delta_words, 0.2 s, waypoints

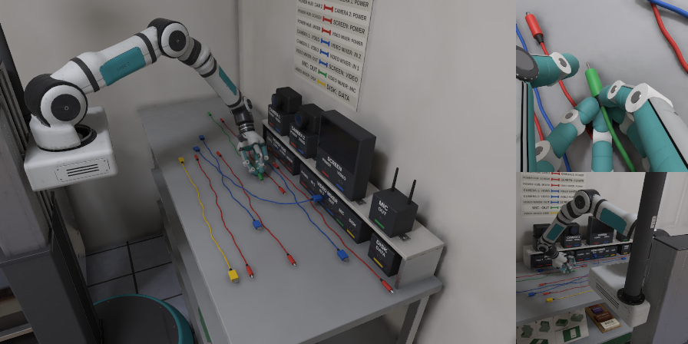R -1 735 1170, 26 76 -60, -29 66 70, 29, tips 0 -44 147, 9 -2 146, 6 10 148, -7 10 148, -9 -2 147. Base. Camera 755, 0 53 85, 100 0 0

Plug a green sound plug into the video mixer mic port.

R down 1 close 15i485506489m498497499r502496499l517506489 B500500500
